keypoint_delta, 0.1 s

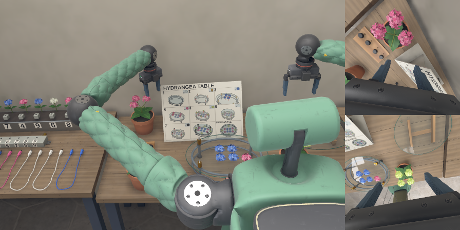R 478 786 1183, 0 100 0, 100 0 -1, 110. L -166 904 1445, 1 100 0, 77 0 64, 60. Camera 1168, -4 59 81, 100 7 0

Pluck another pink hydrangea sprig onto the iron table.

R500500500500500500500501500 L468503533499500502499500502
